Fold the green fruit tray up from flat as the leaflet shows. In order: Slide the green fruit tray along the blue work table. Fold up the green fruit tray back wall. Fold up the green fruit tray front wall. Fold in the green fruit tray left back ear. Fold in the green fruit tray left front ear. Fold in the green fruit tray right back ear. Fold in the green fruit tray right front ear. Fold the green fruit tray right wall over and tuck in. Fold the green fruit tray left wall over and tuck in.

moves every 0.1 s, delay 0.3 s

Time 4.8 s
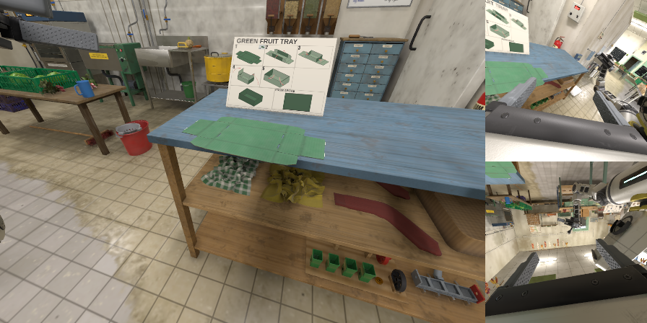C535 R556495291402510517485517403110e612554249 L456502309593518531535473410110e393563290 E520535

hold
R500498500 L500498500
R500493500e500493500 L500493500e500493500
R500486500e500486500 L500486500e501486500
R500480500e500480500 L500480500e500480500
R500475500e500476501 L500475500e497475499
R500475500e500476501 L500475500e498475500
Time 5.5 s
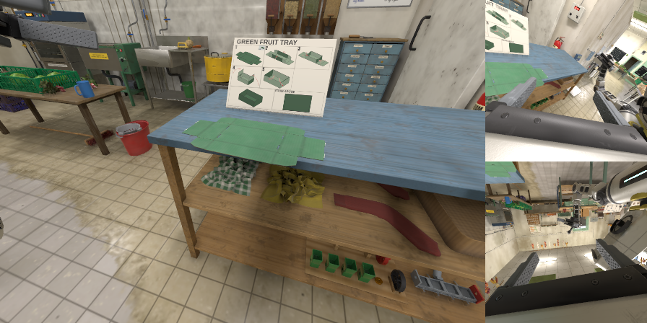C535 R556495291402510517485517403110e612554250 L456501309593518531535473410110e393563290 E520535

R500477500e500478501 L500477500e499477500
R500480500e500479500 L500479500e500479500
R500480500e500480499 L500480500e501480500
R500479500e500479499 L500480500e501480500
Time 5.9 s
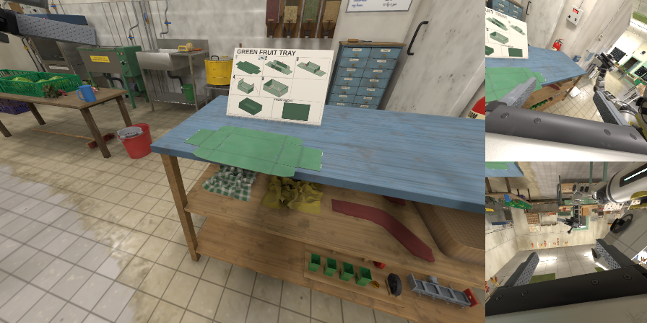C535 R556493291402510517485517403110e612553250 L456500310593518531535473410110e392561290 E520535

R500478500e500478500 L500478500e500478500
R500479500e500479500 L500478500e500478500
R500479500e500479500 L500479500e500479500
R500480500e500480500 L500481500e501481500
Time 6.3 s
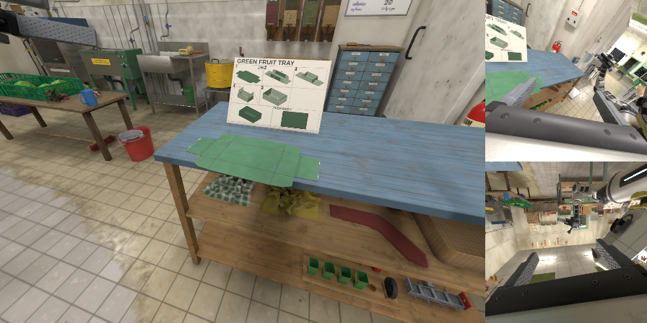C535 R556494291402510517485517403110e612553250 L456500309593518531535473410110e392561290 E520535

R500484500e500483498 L500484500e503485501
R500491500e500490497 L500491500e504492501
hold
hold
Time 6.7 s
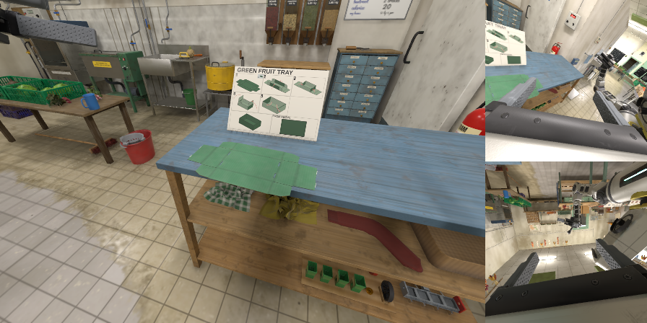C535 R556495291402510517485517403110e612554250 L456501309593518531535473410110e393562290 E520535

hold
hold
hold
B502500500
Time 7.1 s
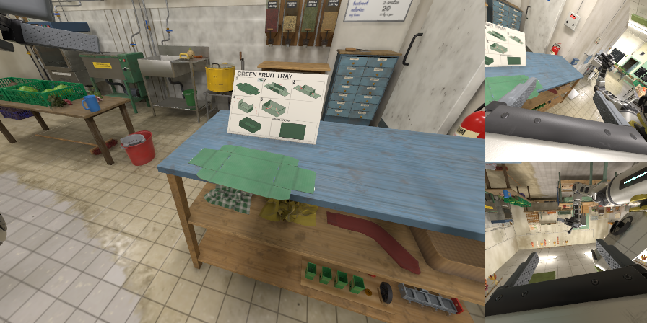C535 R556496291402510517485517403110e612555249 L456502309593518531535473410110e393564290 E520535

B510500500
B522500499
B535500499
B545500499
B553500499
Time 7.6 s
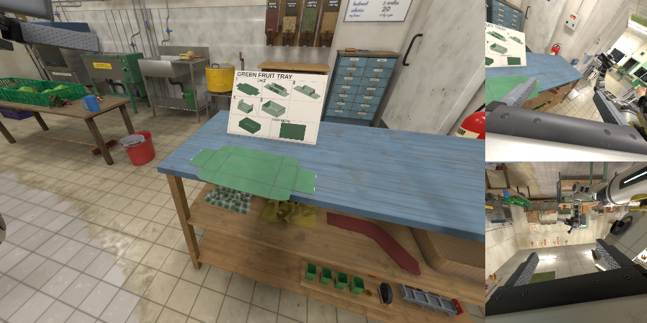C535 R556495291402510517485517403110e613555251 L456502309593518531535473410110e394564292 E520535

B559500498
B562500498
B563500498
B562500498
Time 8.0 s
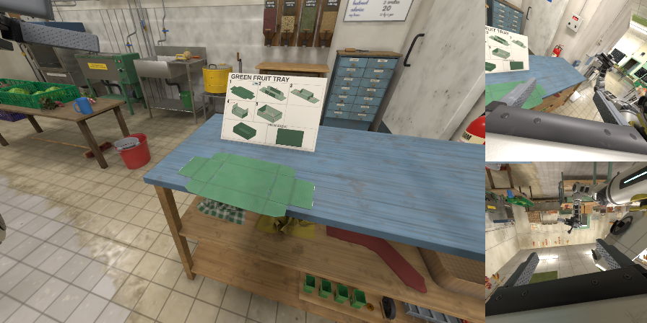C535 R556495291402510517485517403110e614555253 L456502309593518531535473410110e395563294 E520535

B558500498
B551500499
B542500499
B532500499
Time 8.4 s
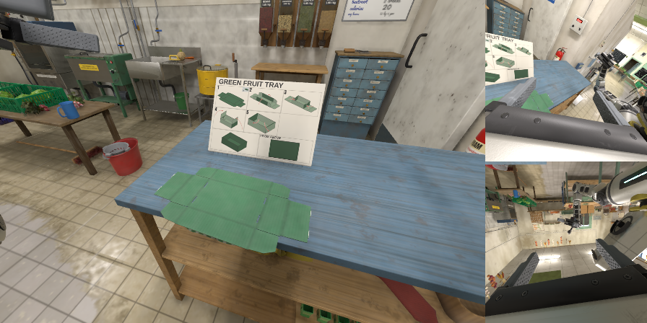C535 R556496291402510517485517403110e613555252 L456502309593518531535473410110e394563293 E520535

B520500499
B508500500
hold
hold
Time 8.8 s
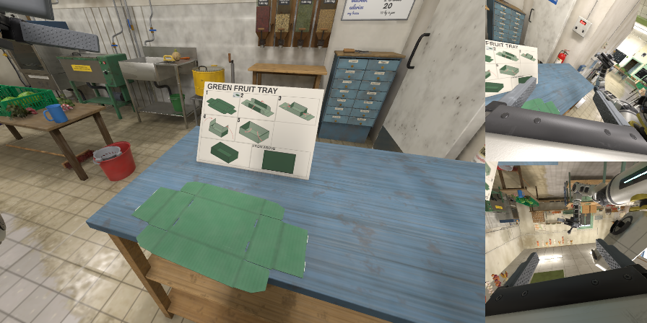C535 R556496291402510517485517403110e612554250 L456502309593518531535473410110e393563290 E520535

hold
hold
hold
hold
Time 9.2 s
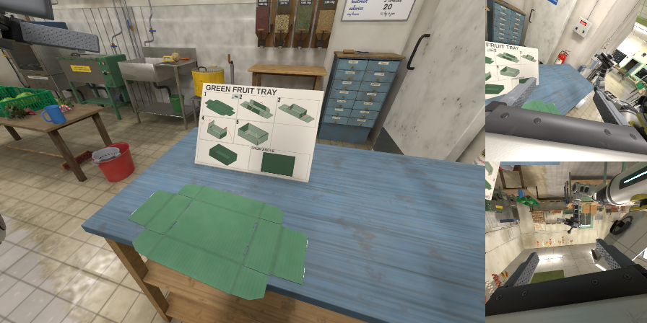C535 R556495291402510517485517403110e612555249 L456502309593518531535473410110e393563290 E520535

E493503
E470512
E439525
E414536
E406539
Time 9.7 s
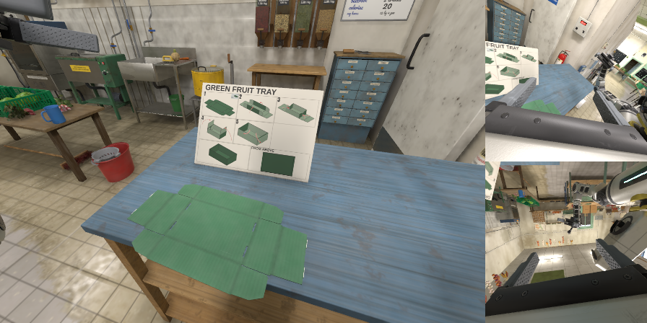C536 R554495292402510515487517402110e612554251 L455502309593518533537473411110e392563288 E519536

E421532
hold
hold
hold
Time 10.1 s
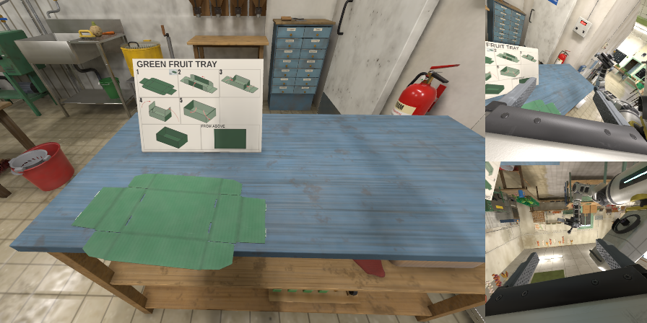C544 R529492308402510480521517404110e596551289 L429499290576518563565473429110e377560249 E499544

hold
hold
hold
hold
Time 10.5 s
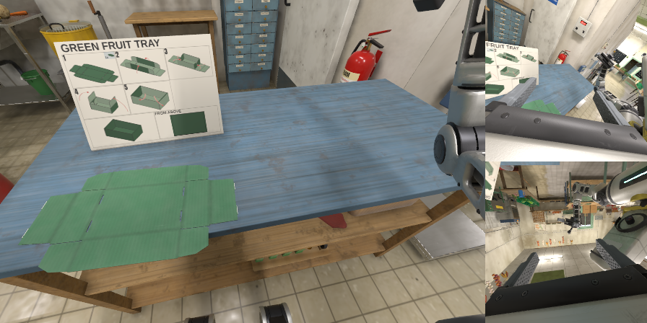C547 R519491311405510469532517407110e588550301 L422498281568518571573473437110e376559235 E493547

hold
L501501501500500501500
L502503504500500502500
L504505508500500504500
L506507511499500507500e498495502
L507510514499500509500e498494503
L509514516499500510500e498494502
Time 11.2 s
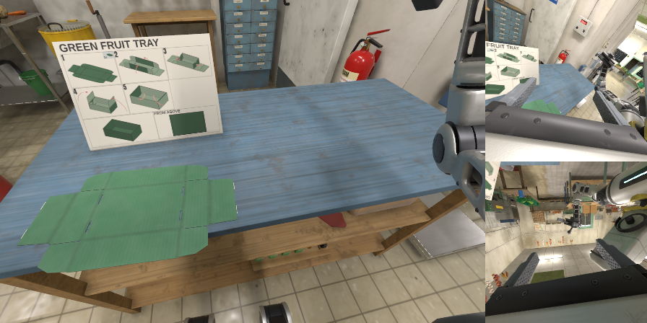C547 R519491311405510469532517407110e588550301 L423498283568519571573475437110e375558235 E493547

L510517518499501512500e498493502
L511520519499501514500e498491503
L511524520499501516500e497491501
L510527520499502517500e497491501
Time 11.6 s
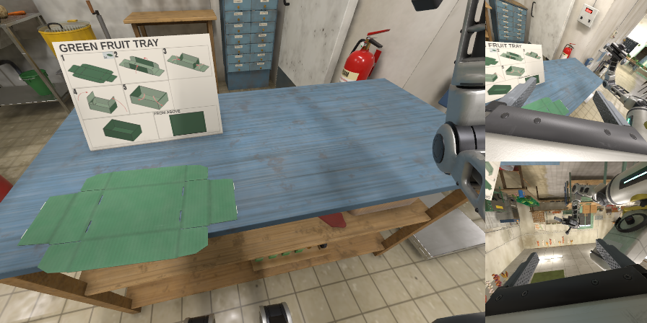C547 R519491311405510469532517407110e588550301 L427504289564530570576484437110e374555236 E493547

L510530520499503518500e498489502
L509533519499504520500e497490501
L507536516498504521500e497489501
L505539514498505521500e497490499
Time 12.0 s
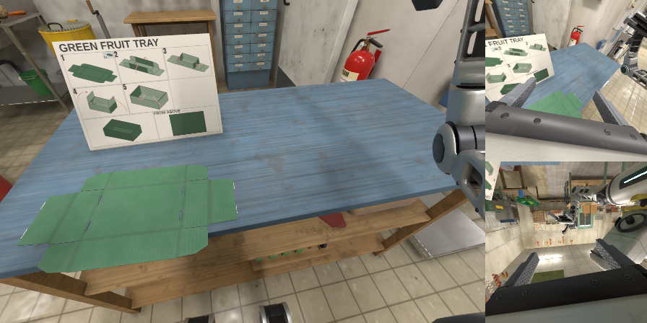C547 R519491311405510469532517407110e588550301 L431515298557546568576503435110e373551236 E493547

L502540512498506520500e497489496
L500540509498506520500e497490496
L498541506498507520500e498491497
L496540503497508520500e497491496
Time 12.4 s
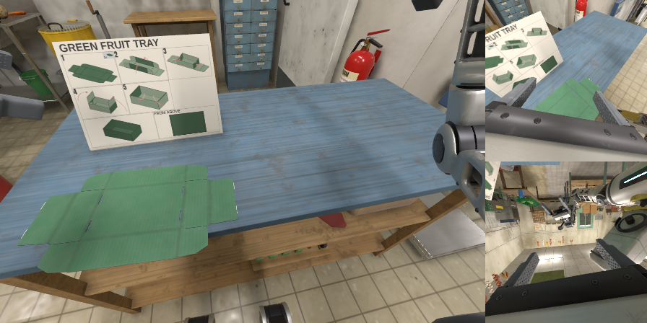C547 R519491311405510469532517407110e588550301 L434531305544564563567524429110e372546236 E493547

L494539500497508519500e499491497
L493537498497508517500e499493496
L493535496496508515500e498494495
L492531494496507514500e499492496
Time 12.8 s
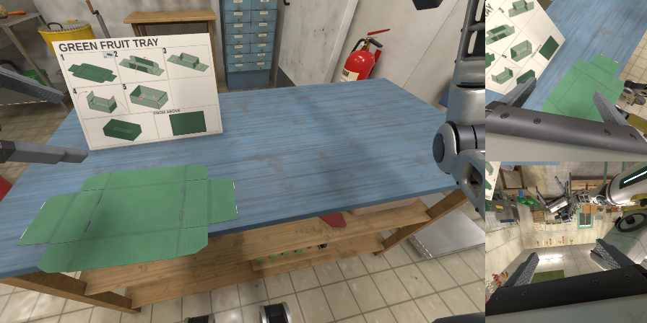C547 R519491311405510469532517407110e588550301 L433549308528578556548539422110e371542235 E493547

L492528493497507513500e499493495
L493525492497507511500e499495495
L493522493496506509500e499497497
L494518494497505508500e500498499
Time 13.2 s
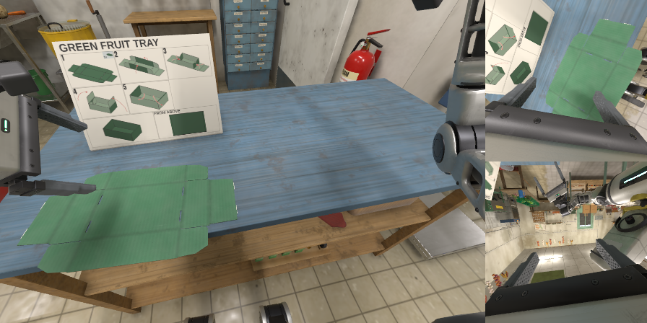C547 R519491311405510469532517407110e588550301 L430564306515586549529544415110e370539232 E493547

L495514494498504506500e500498497
L496510495498503504500e500498498
L498507497498502503500
L499503499
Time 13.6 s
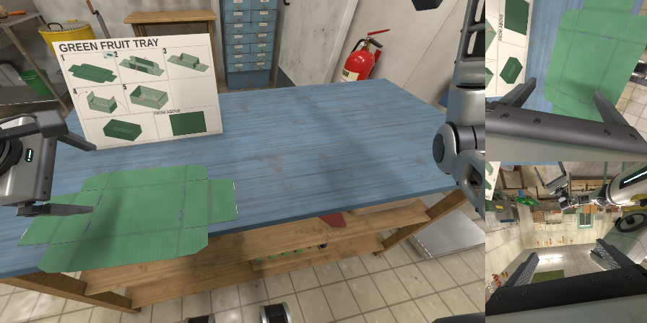C547 R519491311405510469532517407110e588550301 L427573303508589544515543411110e370538231 E493547

L500501500500501500500
L500500500
hold
hold
